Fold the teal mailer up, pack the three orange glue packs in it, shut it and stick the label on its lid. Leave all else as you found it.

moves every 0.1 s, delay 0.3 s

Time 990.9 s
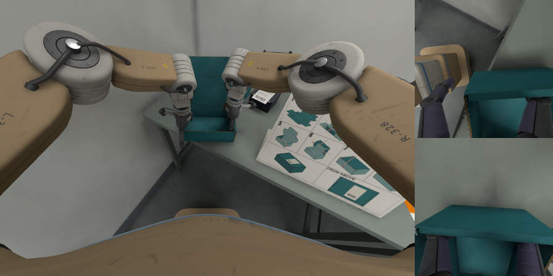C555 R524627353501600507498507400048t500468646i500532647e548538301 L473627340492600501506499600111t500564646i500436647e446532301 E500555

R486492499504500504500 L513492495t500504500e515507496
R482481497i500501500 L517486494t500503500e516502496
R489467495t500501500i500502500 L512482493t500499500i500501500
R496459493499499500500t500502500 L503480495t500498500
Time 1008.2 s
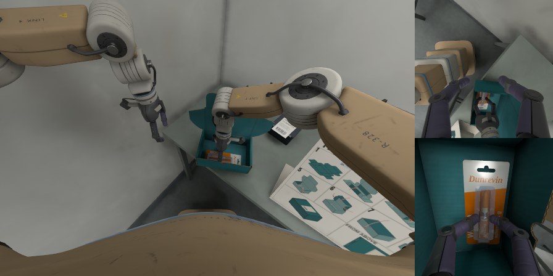C555 R514648323500599486481487403016t500485646i500517646e548548301 L458603325503600500500500600053t500535646i500466646e411524300 E500555

Rt500505498i500491497
Rt500501499i500498499
Rt500498500i500501500
Rt500496500i500503500
Rt500495500i500505500
Ri500504500
Rt500497500i500501500
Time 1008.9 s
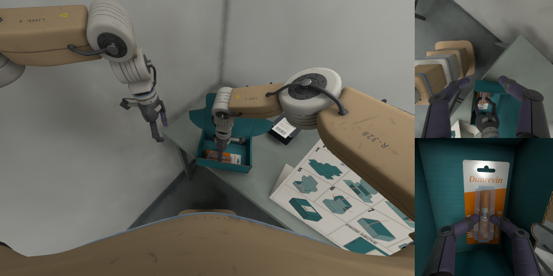C555 R514648323500599486481486403019t500483646i500519647e548548301 L458603325503600500500500600053t500535646i500466646e411524300 E500555

hold
R501493498i500499500
R501478497
R501465497
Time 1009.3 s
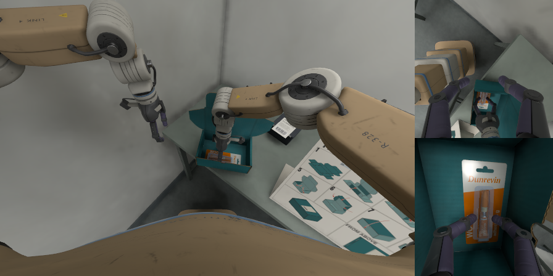C555 R514648323500599486481486403027t500478646i500522647e548548301 L458603325503600500500500600053t500535646i500466646e411524300 E500555

R501458498
R502457499
R502456501
R507460500500499500500t500499500i500501500
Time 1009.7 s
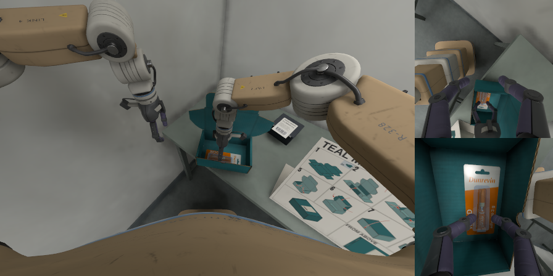C555 R514637322500599487481487403027t500478646i500522647e552540302 L458603325503600500500500600053t500535646i500466646e411524300 E500555

R521465492501496500500
R537468484501494500500t500499500i500502500
R544471480501493500500i500501500
R546471480501493499500t500499500i500501500e546474493
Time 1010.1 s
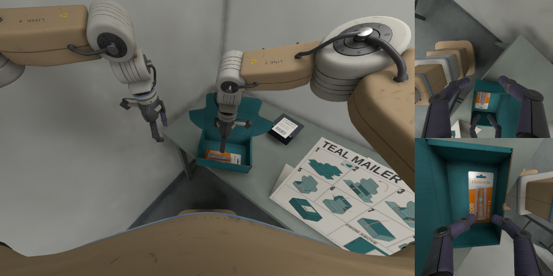C555 R517620322500599488483488402028t500477646i500522647e559528303 L458603325504600500500500600053t500535646i500466646e411524300 E500555

R545472481501493499500i500501500e543474489
R546472485501492499500t500498500e541474485
R547474494501492499500i500501500e537472481
R549476504501493499500i500502500e532476480
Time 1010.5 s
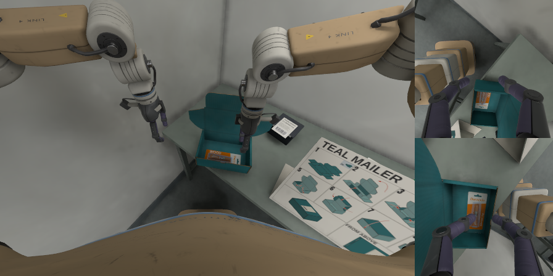C555 R535608315501600491493491401031t500476646i500523647e579517300 L458603325503600500500500600053t500535646i500466646e410524300 E500555

R547479514501493499500e525484484
R546482521501493499500t500499500
R545483526501493499500
R545485526501493499500t500498500i500501500
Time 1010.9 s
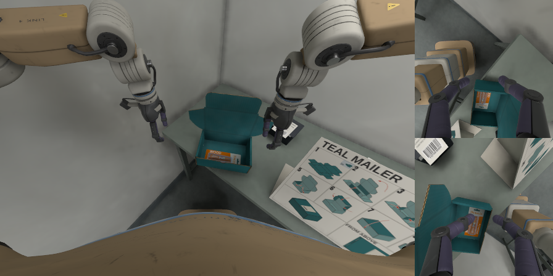C555 R554599317503600493504493400034t500475646i500525647e594508292 L458603325503600500500500600053t500535646i500466646e410524300 E500555

R546488523502492499500
R548494517503492499500i500502500
R550504506503493498500
R550513497503493498500t500499500
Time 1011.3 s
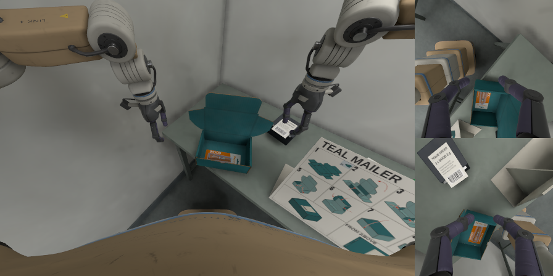C555 R573593328503600495514495401036t500473646i500526647e600506288 L458603325503600500500500600053t500535646i500466646e410524300 E500555

R548520489502492499500
R544523484502492499500t500498500i500501500
R545525482502493499500t500499500e532522481
R545524482503493498500t500499500i500502500e532527479
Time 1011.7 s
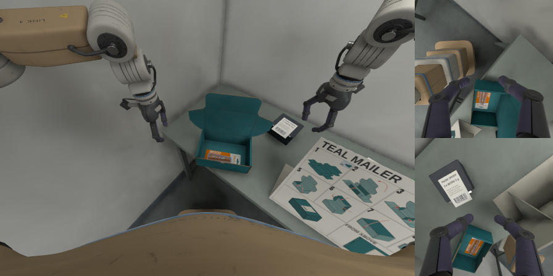C555 R594598328505600499524498403039t500472646i500527647e611509282 L458603325503600500500500600053t500535646i500466646e410524300 E500555

R546524482502493498500
R545522483502493499500t500499500
R546520484502492499500e522524477
R548518483503492499500t500498500i500501500e521527475
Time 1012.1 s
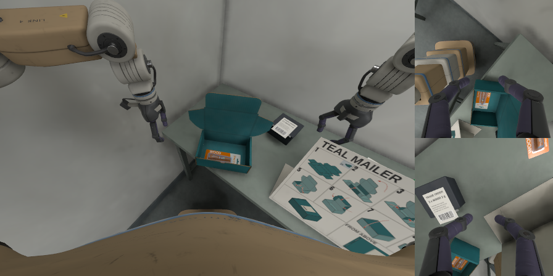C555 R613609322506600502534500406041t500471646i500529647e625518273 L458603325503600500500500600053t500535646i500466646e410524300 E500555

R548517483502493499500e518525475
R548517483502493499500i500502500e513521479
R548517484502492498500e510520482
R549517484503492498500t500499500i500502500e508518483
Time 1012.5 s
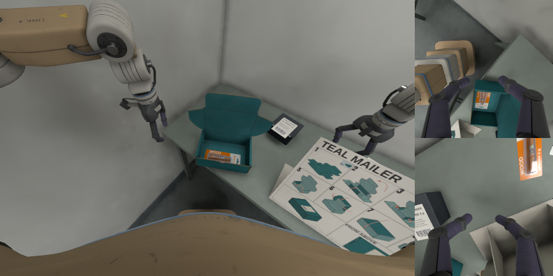C555 R633617315506600506544502410044t500469646i500530647e634529261 L458603326503600500500500600053t500535646i500466646e410524300 E500555

R549517483503493498500e505517488
R547517484503493499500t500498500
R549518483502492499500i500501500
R548517484503492499500i500502500
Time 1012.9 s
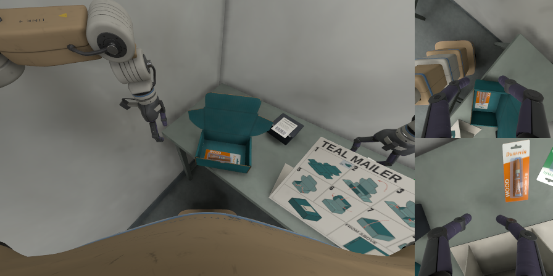C555 R653625310506599509553504415047t500468646i500531647e637536254 L457603326503600500500500600053t500535646i500466646e410524300 E500555

R548517485503493499500
R542514486503493499500i500501500
R524507492
hold
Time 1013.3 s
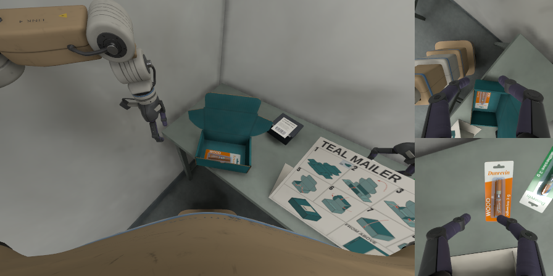C555 R674633303505599513562507422049t500467646i500533647e637541256 L457603326503600500500500600053t500535646i500466646e410524300 E500555

R499498499500500499500
R498497499
hold
R498503499t500502500i500498500
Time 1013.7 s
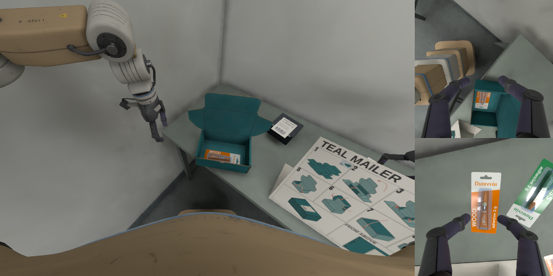C555 R680636301505599514565508424050t500467646i500533647e635543259 L457603326503600500500500600053t500535646i500466646e409524300 E500555

R500518499t500505499i500493499
R501531499t500506500i500495500
R500532499t500501500i500499500
R498523499t500504499i500495499
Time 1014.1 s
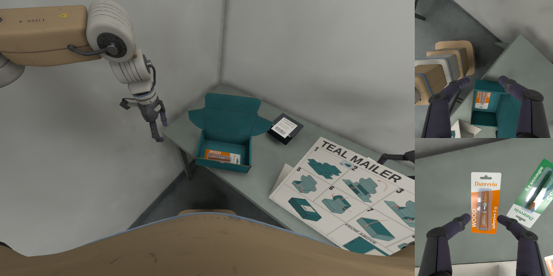C555 R681639302505599514565507424046t500469646i500531647e635545260 L457603326503600500500500600053t500535646i500466646e410524300 E500555

R498510498t500501500i500498500
Rt500505499i500493499
Rt500500501i500500501
Rt500504500i500496500
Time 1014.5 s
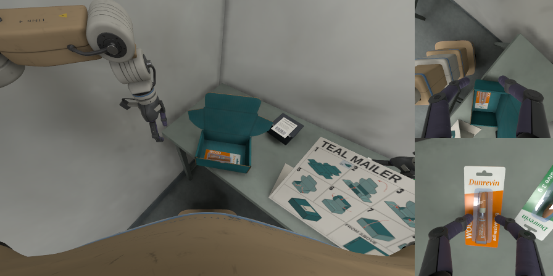C555 R681649302505599514565507424037t500473646i500526646e632554264 L457603326503600500500500600053t500535646i500466646e409524300 E500555

Rt500504501i500496501
Rt500505500
Rt500505500i500495500
Rt500500499i500494500
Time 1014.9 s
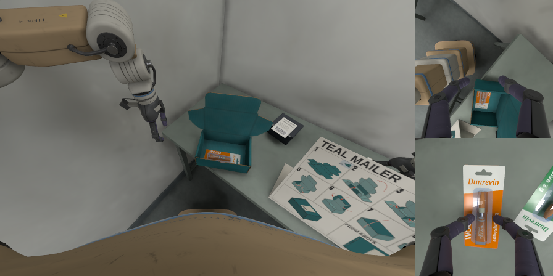C555 R681649302505599514565507424029t500477646i500523646e632554263 L457603326503600500500500600053t500535646i500466646e410524300 E500555

Rt500499500i500494500
Rt500503499i500496498
Rt500508498i500492497
Rt500512497i500488495
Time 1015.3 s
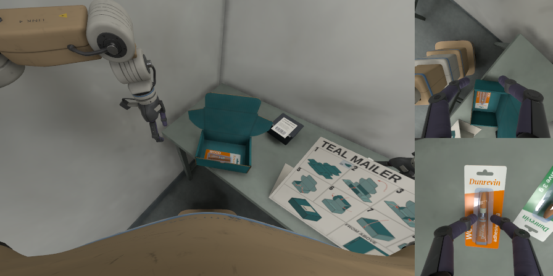C555 R681649302506599514565507424024t500478646i500518647e632554263 L457603326503600500500500600053t500535646i500466646e410524300 E500555

hold
Ri500489496
Rt500508498
hold
hold
